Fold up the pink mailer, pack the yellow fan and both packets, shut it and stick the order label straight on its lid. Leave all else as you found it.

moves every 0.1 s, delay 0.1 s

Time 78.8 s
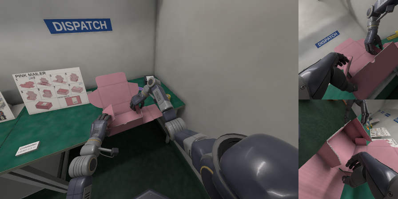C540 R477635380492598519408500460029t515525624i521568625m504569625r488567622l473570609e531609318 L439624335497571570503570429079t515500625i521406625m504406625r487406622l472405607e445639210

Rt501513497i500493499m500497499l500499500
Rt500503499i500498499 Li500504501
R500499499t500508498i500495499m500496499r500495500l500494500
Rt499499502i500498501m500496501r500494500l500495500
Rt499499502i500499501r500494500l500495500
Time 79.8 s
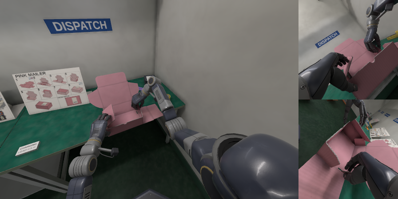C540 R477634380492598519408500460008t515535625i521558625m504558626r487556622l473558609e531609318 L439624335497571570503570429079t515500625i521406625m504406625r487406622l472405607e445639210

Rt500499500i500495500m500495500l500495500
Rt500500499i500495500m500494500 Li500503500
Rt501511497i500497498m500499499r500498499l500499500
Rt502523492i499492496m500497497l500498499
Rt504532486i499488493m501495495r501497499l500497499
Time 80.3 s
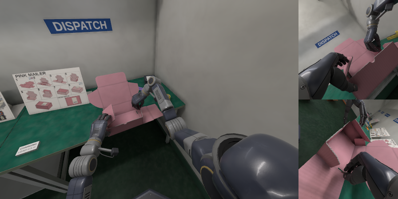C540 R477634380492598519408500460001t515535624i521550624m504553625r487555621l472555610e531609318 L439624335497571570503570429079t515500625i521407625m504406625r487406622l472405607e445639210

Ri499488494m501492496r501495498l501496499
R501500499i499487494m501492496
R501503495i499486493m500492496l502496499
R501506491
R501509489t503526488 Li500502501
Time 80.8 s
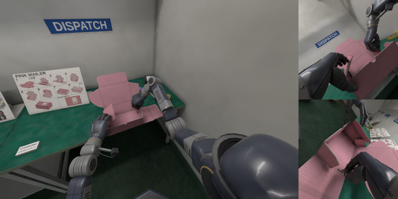C540 R477635379491598520408500460000t515539623i521551624m505553624r488554621l473553609e531611317 L439624335497571570503570429079t515500625i521407625m504406625r487406622l472405607e445639210

R501511489
R501511490
R500512491t503527488i497485493m500495498l499498499
R500513492 L501500500i500501500
R499510494
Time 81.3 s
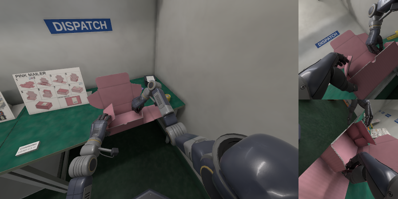C540 R477640375491598520408500460000t514540623i519552625m504552624r488552620l473551609e532616313 L439624335497571570503570429079t515500625i521407626m504406625r487406622l472405607e445639211

R500507497i503482491
Li501501500
hold
hold
L500502501496502500500t500497500i501504500m500504500r500504500l500503501
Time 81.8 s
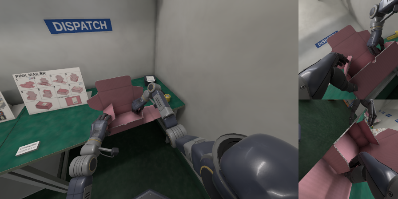C540 R477642374491598520408500460000t514540623i519553625m504552624r488552620l473550608e532616312 L439624335497571570503570429079t515500625i521407626m504406625r487406622l472405607e445639211

Rt504525488r500499500l499500501 L500505503492504500500t500493500m500505500l501504502
R500502499 L499506504490505500500t500491500i500505500m500505500r500504500
L499506504490504500500t500491499i500505500m500505500r500504500l500507501
L499505503490501500500t500504500i500505500m500505500r500505500l500505501
L499505501490498500500i500506500m500505500l499502500
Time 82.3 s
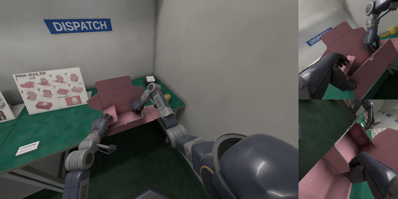C540 R477642374491598520408500460000t515540623i519553625m504552624r488552620l472550609e532616313 L439627337502581559498559419065t515492624i521410625m504413625r487412622l473414610e441639219

L499505501491496500500i500506500m500505500r500505500l499498499
L498504500491496500500t500501500i500501500m499500500l499498498
L498503498492501501500t500486500i499505500m499503499
L497503495494507501500t501478499i499508500m499505499r500499500l500497498
L496503494495510500500t501471497i499513499m500509499
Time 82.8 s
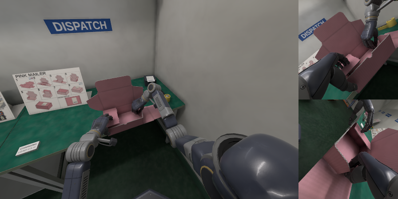C540 R477642374491598520408500460000t515540623i519553625m504552624r488552621l472550609e532616312 L438628336500589546499546411063t515492625i521416625m504412625r488417622l473416609e438638225

Ri500481490m501495498l501500500 L496502494496512500500t501477496i500514499m500512499r500504500l500504500
L495501495497514500500t500486497i500511499m500514499r500507500l500507500
L494501497498517500500t499503500i500503500m500509500r500512500l500511500
L493501498498518500500t498510501i500497500m500505500r500501500
L493501498498519500500r500500499
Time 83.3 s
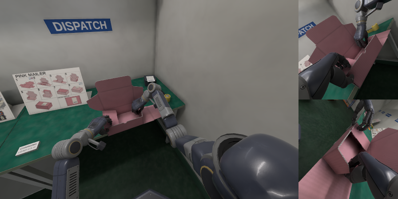C540 R477642374491598520408500460000t515540623i521553625m504552624r488552621l473551609e532616312 L436629334511591540475542413033t517473623i520430624m504422625r487421622l473423609e434637230

L493502499499519500500t498508501i500495501m500501500r500498499l500498501
L494502501499519499500t499506501i500495501m501500500r500499500l500495500
Rt502525489m500496499 L495503504500519499500t499507501i500492501m500497501r500497500l500491500
L496504507502519498500t500504500i500495500m500498500r500499500l500494500
L497504508502518498500m500499501
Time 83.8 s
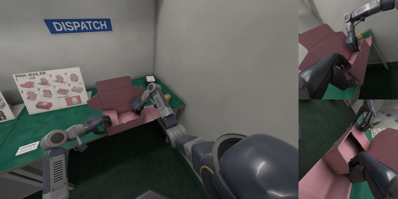C540 R477642374491598520408500461000t515540623i521553625m504552624r488552621l473551609e532616312 L434629335524591533446541427051t515486625i521420626m504419625r487419621l472419609e425633240

L497503510502518498500i500501500m500501500r500501500
L497504515501518499500l500501500
L497506520500518501500t500499500i501500500m499500500r500503500l500503500
L497507522498516504500t500494500i500502500m500501500r500505500l500505500
L497507521496514506500t500492500i500503500m500502500
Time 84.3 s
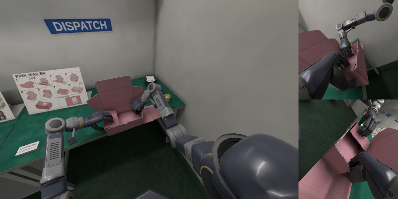C540 R477642374491598520408500461000t515540624i521553625m504552625r488552621l473551609e532616312 L433632342536590524425543450053t515486624i521420625m504418625r487421621l472419610e416623255

L497507517495511508500r500501500
L498507512495508510500t500493500i500504500m500503500r500501500l500502500
L499508508495506511500t499493499
L499507506496505510500t499493499i500504500l500502500
L499507504497503509500t498493499i500505500m500502500l500502500
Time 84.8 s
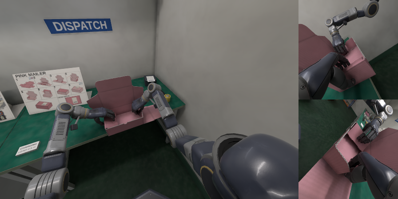C540 R477642374491598520408500461000t515540624i521553625m504552625r488552621l473551609e532616312 L431636349523597510411525462045t516482624i521422626m504421625r487423621l472423610e412611266

L500507501497500508500i500505499m500503499l500502500
L500507500497499507500t498493499i500505499r500501500l500502500
L500507499497499506500t500492499i500505499m500503500l500502500
L499507499498500505500t500491499i500505500
L499506498499500504500t501491499i499505500m500503500r500501500l500502500
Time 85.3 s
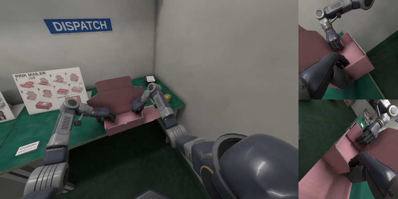C540 R477642374491598520408500461000t515540624i521553625m504552625r488552621l473551609e532616312 L430639349511599504408512462037t515477624i521427625m504425625r487424621l472426610e412609268

L499506498499500503500t501490498i499506499m500503499l500502500
L499506498t501490498i500507499m500504499r500502500l500503500
L498505498t501490498i500507499m500504500l500503500
L497504497501500499500t501490498i500506499r500502500
L497504497501501498500t501489498i500507499m500503500r500502500l500502500
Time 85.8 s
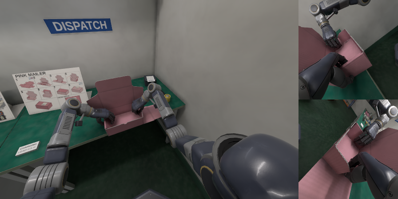C540 R477642374491598520408500461000t515540624i521553625m504552625r488552621l473551609e532616312 L428641349508600503408508463025t515470623i521431625m504430624r488426621l472430610e412609268

Ri498480489 L497505497501501498500t501489497i500510498m500504499r500502500l500502500
L496505497501501498500t501488497i500512498m500505499r500502500
L496506496501501497500t501488497i499514497m500506499r500502500l501502500
L496505496501500495500t500488496m500507498r500502500
L496505497502499494500t500488496i499515496r500502500
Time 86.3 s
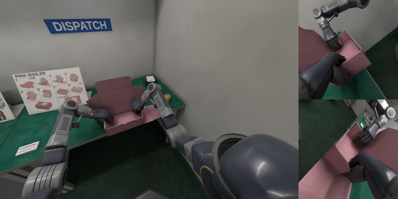C540 R477642374491598520408500460000t515540624i521552624m504552625r488552621l473551609e532616312 L427641348513599506407514465022t516467622i521430625m504430625r488429621l472432610e411609267

L496504497502499493500t501487496i500517496m500508498r500503500
L496504497503499492500t501486496i500518495m500509497l500503499
L497503497503499492500
L497503497503500492500t501485495r500504499
Rt501524489m500497499l501499499 L497502497503500492500t502483494i499518494m501509497
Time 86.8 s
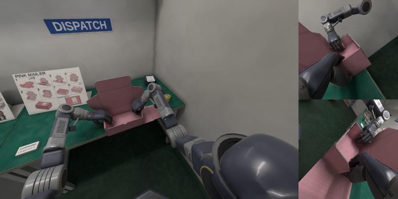C540 R477642374491598520408500460000t515540624i521552624m504552625r488552621l473551609e532616312 L427641348526596510410528466017t515464622i521433625m504432624r488431621l472433609e411610266

Rl500500499 L498501498503499492500
L499501498t502483494i499517495m501507498r500502500l500503500
Lt502481493r500502500
hold
Lt502480492i500516494m500506497r500503500
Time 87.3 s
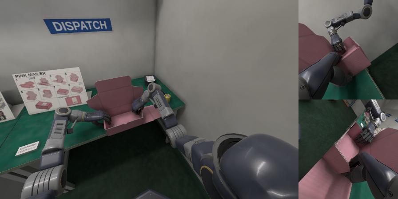C540 R477642374491598520408500460000t515540624i521552624m504553625r488552621l473551609e532616312 L426641348533594513412535468013t515463622i520436625m505436624r487435621l472434609e411610266

L499503498t502483494i500512496l501503500
L499507498t501488496i500510497m500504498
L499512498t500492498i500508498m500503499
L499517498t500494499i500507498m500502499l500501500
L499522498t501493498i500506498m500501500
L499524498t501493498i500505498
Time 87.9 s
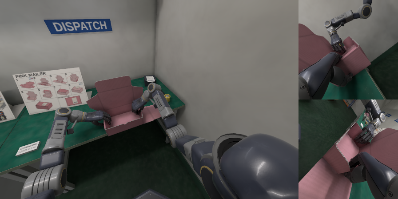C540 R477642374491598520408500461000t515540624i521552624m504553625r488552621l473551609e532616313 L426642349533593515412536469014t516465623i521436625m504436624r487436621l472433609e411610267

L499524497t500493498i500504499m500500501l501501500
L499519497496498499500t500494498r500501500
L499513496495498500500l501501500
Ri498479489l502499500 L500506497494498503500t500494499
L500499497494498506500i500504499m500500499l500501500
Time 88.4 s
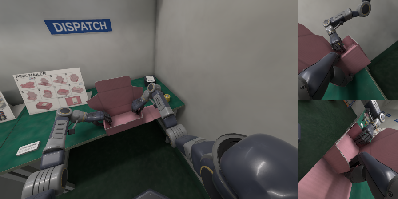C540 R476642374491598520408500460000t515540624i521552624m504553625r488552621l473551609e532616313 L426643349530594514411533468015t516465622i521435625m504435625r487436622l472431609e411611267

L501496498493499510500i500505499m500501499
Rl499500500 L502497498493499513500t500494498i500506498m500503499
L502498498496499509500l500501500
Li499506499
Lm500501500
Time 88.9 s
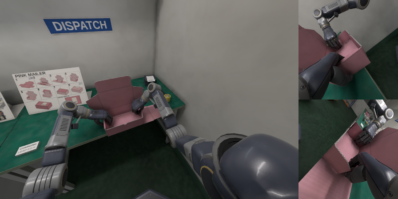C540 R477642374491598520408500460000t515540624i521552625m504553625r488552621l473551609e532616312 L426642348513599505407514465015t516465623i521435625m504435625r487436622l472432609e412609267

hold
Rl501499500 L499499499500500499500t501490497i500507498m500502499r500502499l500501500
L499498498503500493500t502481493i500513496m500505498r500503499l501502500
L498498498505499487500t503474489i500516494m500507497r501504499
L498499497506499485500l500502500
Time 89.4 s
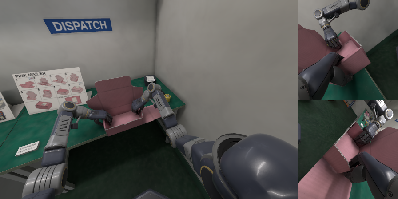C540 R477642373491598520408500460000t515540624i521552625m504553625r488552621l474551609e532616312 L426641348520598508409521465013t516464623i521436625m504436624r487436621l472434609e411610266

L499499498506499487500t503476489i499516494m500507498r501504499
L499501499504499492500i499514495m500505499r500503499
L499506499t502474488i499512496m500503500l501503499
L499509499m500502500r500501500
Rt501523490l501498499 L499512500
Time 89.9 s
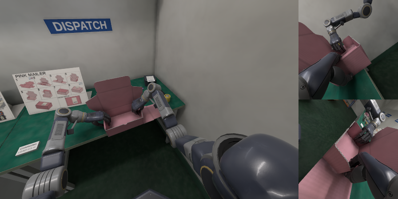C540 R477641374491598520408500460000t515540624i521552624m504553625r488552621l474552609e532616313 L426642348532594513412535467009t517464623i521440624m504440624r488440621l473433609e411611265

L500514500499499498500
L500514500498499501500i499513496m500504498r500503499l500501501
L501515500497498502500
L501514500497498503500e499502498
L501509499496498503500
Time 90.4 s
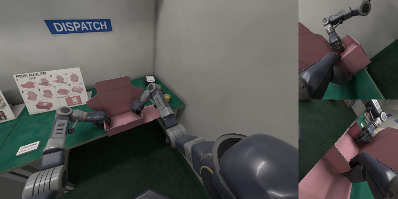C540 R477642374491598520408500460000t515540624i521552624m504553625r488552621l474551609e532616313 L426642349527596512410530467008t517462622i521439625m504439624r488439621l473433609e411611266

L502504499496499503500
L502503500497499502500
hold
Li500514495r500503499l499502500
hold
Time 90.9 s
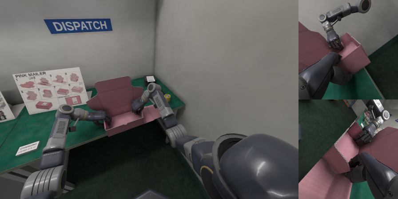C540 R477642374491598520408500460000t515540624i521552624m504553625r488552621l474551609e532616312 L426642348522597509409524465008t517462622i521439625m504439624r488439621l473435609e411611266

L501500499500500500500
Ll500502500
L501500500t502475489i499514495m501506498l501502499
hold
Lt501478491i499512496m500504499
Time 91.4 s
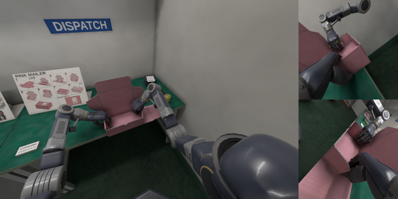C540 R477642374491598520408500460000t515540624i521552624m504553625r488552621l474551609e532616312 L426642348522597509409524466004t517460622i522441624m505441623r488441620l473437609e411611265

Lt500491497i499504499m500501500r500500501l500500501
Lt500501500i500499500m499498500r500499500l499499501
Lt500503500i500497500m500497500r500497500l499497501
Lt500503500i500496500m500496500r500496500l500497500
Lt500503499i500496500r500496500l500497500
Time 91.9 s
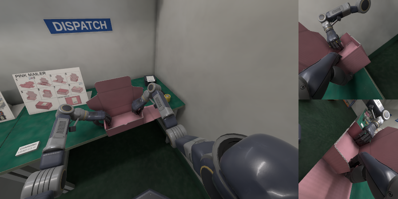C540 R477642374491598519408500460000t515540624i521552624m504553625r488552621l474551609e532616312 L426642348522597509409524465011t517464623i521438625m504438624r488438621l472434610e411611265

Li500498500l500497500
Rt502523490i498479488m500497499r500499500l502498499
hold
L502496498497499506500
L503492498495498512500t498505503i500500501m500500502r500500501l500504499
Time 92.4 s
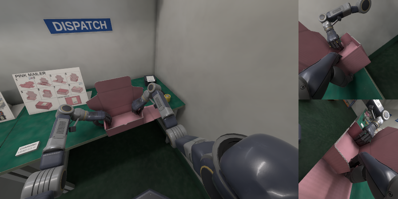C540 R477642373491598519408500460000t515540624i520552624m504552625r488552621l475551609e533616312 L426642347519598507409521464014t517466622i521436625m504437624r488436621l472431610e411611265

Rr500498499l501500499 L503493499496499511500t498503503i500502501m500502502r500503501l500506499
Lt498501502i500503501m500503501
Lt499496501i500505500m500506500r500505500l500505500
Rr500499500l500501500 Lt499495500i500506500m500506500r500505500l500504500
Lt500495500i500506500m500506500r500505500l500504500
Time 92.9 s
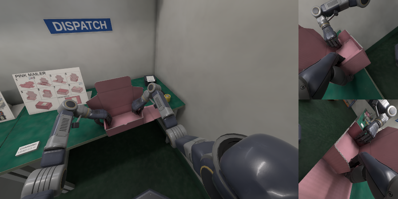C540 R477642373491598519408500460000t515540624i520552624m504552625r487552621l475552608e532616312 L427640347510599504408510463010t515466625i522440626m504441626r488441622l472439609e411610266

Lt500494499i499501499m500501499r500505500l500504500
Rm500498499r501498499l498502501 Lt500497500r500505500l500504500
Lt501490497i499507498m500504498r500502499l500507500
Lt502478491i499514496m500508497r501504498
Lt504468484i499519493m500511496r501506497l501502500
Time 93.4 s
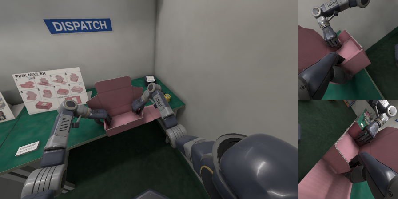C540 R477642373491598519408500460000t515540624i520552624m504553625r488552621l473554609e532616312 L427640347510599504408510463005t515463625i521444626m504444625r487444622l472444610e411610266

L499499498502500495500r501505498l502503499
L498499498504499490500
L497499498505499487500
L497498498506499486500
L497498498506499486500i500518492
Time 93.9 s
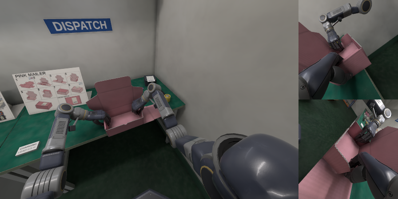C540 R477642374491598520408500460000t514540624i520552624m504553625r488553621l473554609e532616312 L427640347526596510411528465004t515463624i520444625m503445625r488444622l472442610e411612264

L498498499506499486500
L498498499505498489500i500516494m501506497r500503499l501504499
L498498499503498493500
L498499499i499513494m501504498r500501500l500503499
hold
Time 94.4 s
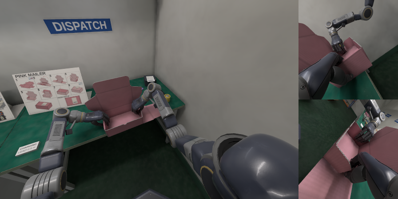C540 R476641374491598520408500460000t514540624i520551624m504553625r488553621l473554609e532616312 L426640347534593513413537467005t515467625i521446625m504447625r488446621l473443609e411612264

Lt503466485i499513494m501503498
L498503499t502472489i501510497m500502499l500502499
L498508499502498495500t502476491i501508497m500501499r500501500
L498513498501497496500t501478493i501507498
L498518498500498497500t500480494i500507498m500501500l500501500
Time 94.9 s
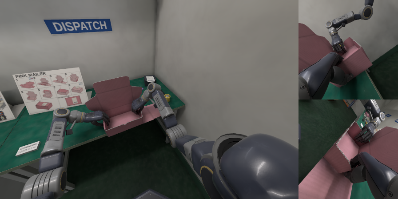C540 R476641374491598520408500460000t514540624i520551624m504553625r488553621l473554609e532616313 L426640348534593515413537466006t516466624i521445625m504446625r488445622l473442609e411612265

L498522497500498497500t501482494i499508497m500504498r500503499l500501500
L498527497499498497500t501483495i499508497m500504498l500501500
L498529496t501484495i499508498
L498530496498498497500t500485495l500502500
L498525496498498498500m501503499l500501500
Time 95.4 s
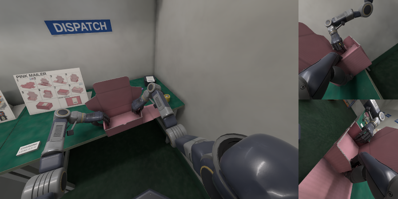C540 R476641375491597520408500460000t514540624i520551624m504553625r488553622l473555609e531616314 L425642349532593516413535465006t516466625i521444625m504446625r487445622l472439609e410613265

L498519496497499499500t500485496
Rt504522490i499480489m501496498l500498499 L498510496495499501500i500507498
L499502496495499504500
L500500497494499507500
L501500497493499511500t501487496
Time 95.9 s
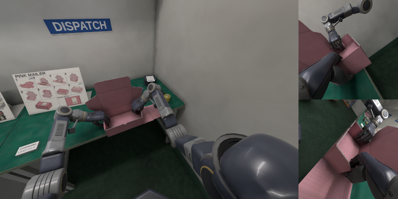C540 R477642373491598519408500460000t515540624i520551624m504553625r488553621l473553608e532616312 L426642347521597510410523463005t516464625i521444626m504444626r487444623l472440609e411612264

L501499497495499509500
hold
hold
hold
Rt502514495i499487494m500498499r500498499l500499500 Lt500493498i499505498m500503499r500502499
